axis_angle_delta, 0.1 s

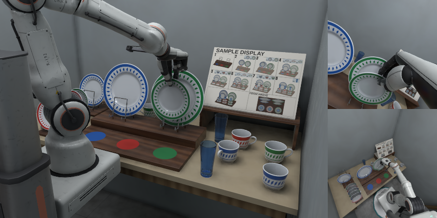R 538 -142 1048, 31 -1 -95, 95 0 31, 0, tips 21 58 176, 34 76 178, 9 76 177, -15 60 80, -31 59 72. Base. Camera -561 -622 1367, 85 40 -35, 43 -90 1

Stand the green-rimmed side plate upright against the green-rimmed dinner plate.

position: 0.1 0.0 -0.2; thumb: 0.5 3.7 -1.8; index: -0.5 -1.9 -0.8; middle: -0.1 -1.7 -1.0; ring: 0.0 0.0 0.0; little: 0.1 0.0 0.0
base: 0.0 0.0 0.0
